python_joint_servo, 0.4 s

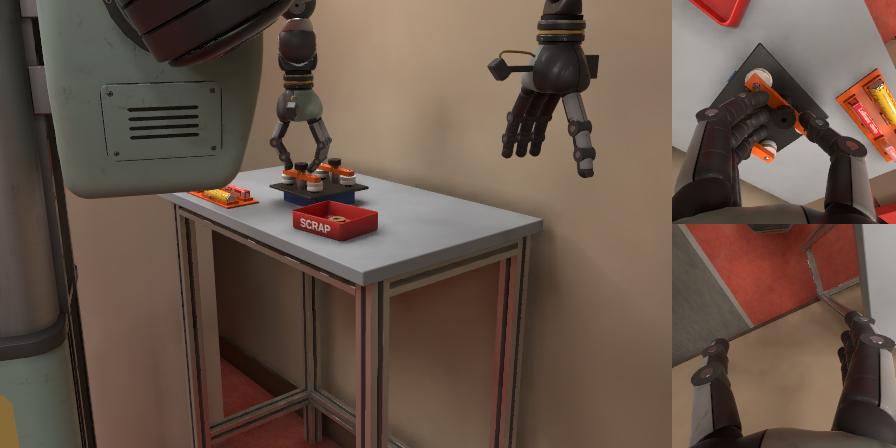R joints 118 -6 -117 72 -70 36 78, 563 61 183, 0 0 -100, 0 100 0, 126, tips 0 -75 145, 23 74 147, 0 74 147, -23 74 147. L joints 14 111 -33 108 -66 14 75, 341 589 91, 1 0 -100, -89 46 -1, 34, tips 0 27 145, 23 -25 147, 0 -25 147, -23 -25 147. Torso joints 727. Base. Camera 24 -720 353, 27 92 -28, 96 -29 -1
right.servo_j([2.064, -0.105, -2.047, 1.258, -1.215, 0.625, 1.359])
right.gripper.move(0.126)
right.move_thumb(0.000, -0.075, 0.145)
right.move_index(0.023, 0.074, 0.147)
right.move_middle(0.000, 0.074, 0.147)
right.move_ring(-0.023, 0.074, 0.147)
left.servo_j([0.248, 1.935, -0.584, 1.882, -1.153, 0.240, 1.302])
left.gripper.move(0.034)
left.move_thumb(0.000, 0.027, 0.145)
left.move_index(0.023, -0.025, 0.147)
left.move_middle(0.000, -0.025, 0.147)
left.move_ring(-0.023, -0.025, 0.147)
torso.move(0.727)
base.move(0.000, 0.000, 0.000)

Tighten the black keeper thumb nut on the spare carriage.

left.servo_j([0.349, 1.879, -0.616, 1.865, -1.242, 0.206, 2.160])
left.move_thumb(0.000, 0.026, 0.145)
left.move_middle(0.000, -0.026, 0.147)
